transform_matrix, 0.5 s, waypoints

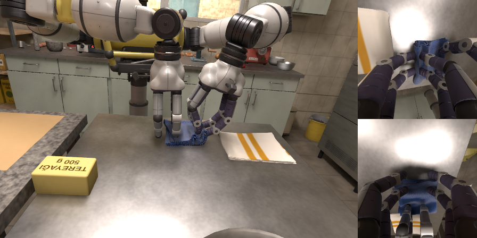R 720 32 35, 1 5 -100, -98 20 0, 63, tips 29 -44 235, 29 44 235, -29 44 234, -29 -43 234. L 752 152 44, -5 -25 -97, -17 -95 26, 4, tips 29 15 235, 29 -15 234, -29 -15 234, -29 14 234. Camera 1391 -133 388, -87 27 -42, 26 96 9
right matrix: -0.195 -0.981 0.008 0.720 -0.979 0.196 0.053 0.032 -0.054 0.002 -0.999 0.035; gripper: 0.063; thumb: 0.029 -0.044 0.235; index: 0.029 0.044 0.235; middle: -0.029 0.044 0.234; ring: -0.029 -0.043 0.234
left matrix: 0.984 -0.175 -0.045 0.752 -0.181 -0.951 -0.252 0.152 0.001 0.256 -0.967 0.044; gripper: 0.004; thumb: 0.029 0.015 0.235; index: 0.029 -0.015 0.234; middle: -0.029 -0.015 0.234; ring: -0.029 0.014 0.234

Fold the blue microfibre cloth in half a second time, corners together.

right matrix: -0.196 -0.981 0.007 0.720 -0.979 0.196 0.051 0.032 -0.051 0.003 -0.999 0.034; middle: -0.029 0.043 0.234; ring: -0.029 -0.044 0.235
left matrix: 0.983 -0.178 -0.033 0.752 -0.181 -0.964 -0.192 0.147 0.002 0.195 -0.981 0.030; gripper: 0.000; thumb: 0.029 -0.016 0.219; index: 0.029 0.027 0.211; middle: -0.029 0.026 0.212; ring: -0.029 -0.027 0.212
